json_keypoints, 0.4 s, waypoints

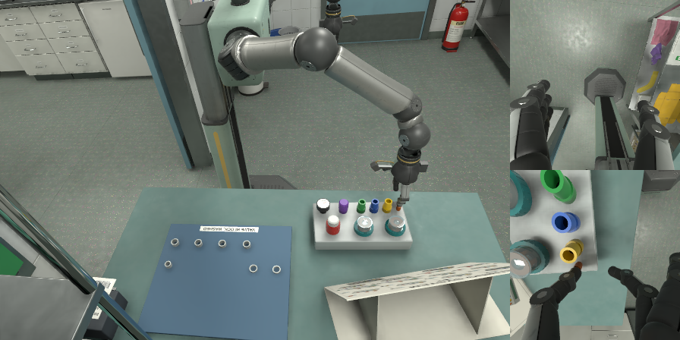R 569 -510 90, -1 -2 -100, -4 100 -2, 40, tips 0 -30 148, 23 102 129, 0 28 147, -23 103 129. L 382 156 235, 0 0 -100, 0 -100 0, 126, tips 0 76 145, 23 -74 147, 0 -74 147, -23 -74 147. Base. Camera 311 -1235 945, -17 68 -71, 99 12 -12
{"right": {"points": [570.0, -507.5, 209.7, 570.6, -540.1, 90.4, 567.9, -479.8, 89.1], "thumb": [0.0, -30.4, 147.9], "index": [23.0, 102.3, 129.1], "middle": [0.0, 27.7, 146.6], "ring": [-23.0, 102.9, 129.0]}, "left": {"points": [382.5, 155.7, 354.9, 382.1, 82.6, 234.9, 382.0, 228.7, 234.9], "thumb": [0.0, 75.7, 144.9], "index": [23.0, -74.0, 146.6], "middle": [0.0, -74.0, 146.6], "ring": [-23.0, -74.0, 146.5]}, "base": [0.0, 0.0, 0.000]}

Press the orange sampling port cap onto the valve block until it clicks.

{"right": {"points": [568.5, -478.9, 247.4, 570.2, -521.2, 127.1, 565.8, -435.2, 127.7], "thumb": [0.0, -44.3, 145.0], "index": [23.0, 102.0, 129.5], "middle": [0.0, 41.8, 146.6], "ring": [-23.0, 101.9, 129.6]}, "left": {"points": [380.4, 154.8, 355.8, 380.3, 81.7, 235.8, 380.2, 227.8, 235.8]}, "base": [-0.2, 0.2, 0.000]}
